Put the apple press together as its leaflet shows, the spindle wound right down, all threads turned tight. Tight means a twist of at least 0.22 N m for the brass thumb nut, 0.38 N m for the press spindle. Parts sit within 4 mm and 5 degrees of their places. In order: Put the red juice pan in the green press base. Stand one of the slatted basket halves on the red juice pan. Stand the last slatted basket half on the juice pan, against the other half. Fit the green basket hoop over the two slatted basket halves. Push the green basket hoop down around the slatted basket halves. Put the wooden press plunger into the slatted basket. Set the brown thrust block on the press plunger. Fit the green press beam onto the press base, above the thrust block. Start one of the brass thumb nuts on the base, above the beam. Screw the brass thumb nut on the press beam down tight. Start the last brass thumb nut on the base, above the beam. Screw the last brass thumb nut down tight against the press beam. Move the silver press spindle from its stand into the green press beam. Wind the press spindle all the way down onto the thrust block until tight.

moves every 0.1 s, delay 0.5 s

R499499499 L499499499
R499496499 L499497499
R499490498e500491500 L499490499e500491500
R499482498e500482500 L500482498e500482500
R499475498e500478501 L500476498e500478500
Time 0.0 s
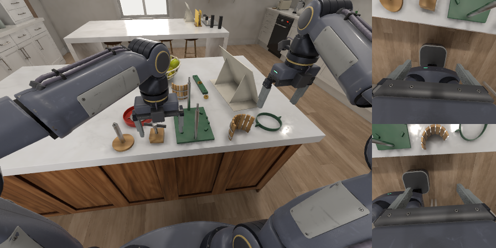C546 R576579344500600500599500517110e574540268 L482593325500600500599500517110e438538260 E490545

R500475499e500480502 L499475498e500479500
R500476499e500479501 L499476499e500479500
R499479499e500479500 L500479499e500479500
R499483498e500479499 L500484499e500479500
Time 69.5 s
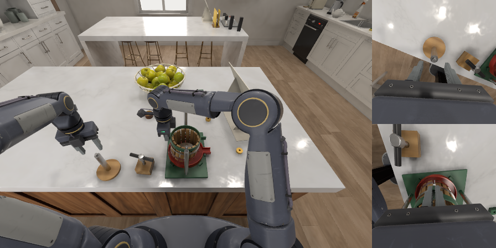C548 R480640349501600500498500600006e542559307 L409630326500600500594500533052e424539256 E500547

R502503499500500496500
R502503498500500496500
R501503498500500497500
R501503499499500497500
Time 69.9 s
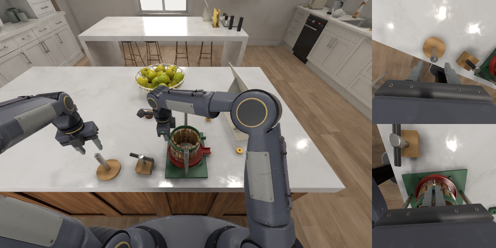C548 R480640349502600500498500600006e541559307 L409630326500600500594500533052e424539256 E500547

R501503499499500497500
R501501499500500497500
hold
hold
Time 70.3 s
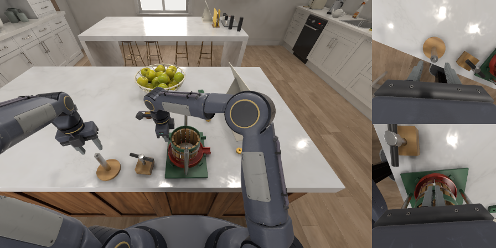C548 R480642349507600500498500600006e538561307 L409630326500600500594500533052e424539256 E500547

hold
hold
R501499499501500499500
R501499499502500498500
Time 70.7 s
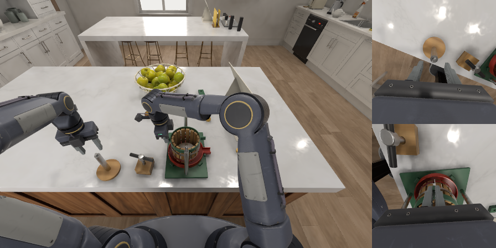C548 R480644349511599500498500600006e536562308 L409630326500600500594500533052e424539256 E500547

R501500498502499498500
R501500498502499498500
R502501499
R502502499
hold
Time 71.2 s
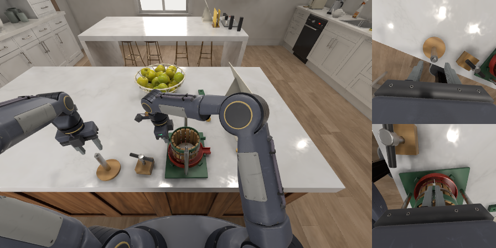C548 R480644349512599501498499600006e535562308 L409630326500600500594500533052e424539256 E500547

hold
hold
R501500499500500501516
hold
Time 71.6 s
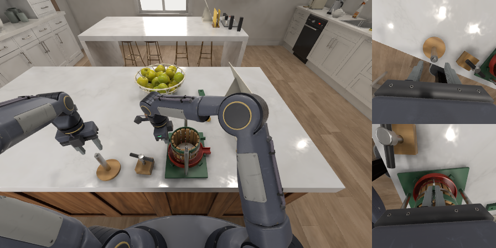C548 R480645349513599503497497600006e535561307 L409630326500600500594500533052e424539256 E500547

hold
hold
hold
hold
R501493498 L507499501500504500460
